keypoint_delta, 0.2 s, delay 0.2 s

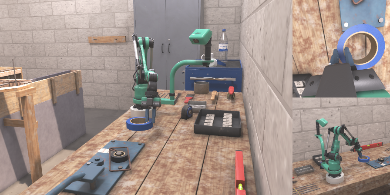R 8 357 1093, -8 94 -33, -97 0 23, 16. Camera 446, -1 23 97, 100 2 0

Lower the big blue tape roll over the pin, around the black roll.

R455502419509499505538499487
